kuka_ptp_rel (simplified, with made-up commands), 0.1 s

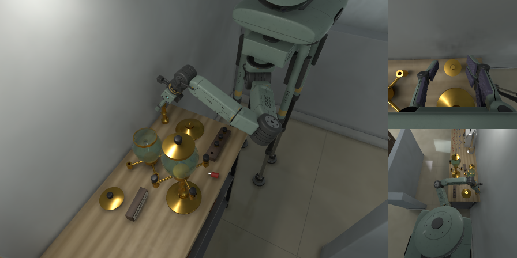R joints -36 94 66 122 77 75 -6, 589 -290 124, 6 -54 -84, -99 -12 0, 61. Torso joints 603. Base. Camera 1170 336 922, -52 -40 -76, -60 80 -1

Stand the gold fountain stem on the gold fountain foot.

PTP_REL {A1 0.04, A2 -0.05, A3 0.15, A4 0.00, A5 0.12, A6 -0.09, A7 0.00}
GRIP(28.5)
